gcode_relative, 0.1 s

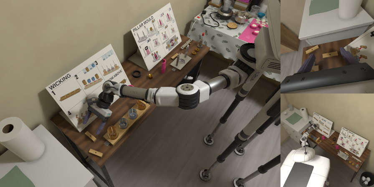R 897 412 86, 27 70 -66, 93 -36 0, 83. Base. Camera 528 782 961, 18 -58 -79, -96 -30 0

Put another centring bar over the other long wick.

G91 G1 X0.5 Y0.9 Z-6.8 A0.1 B0.1 C-0.2 S83.0
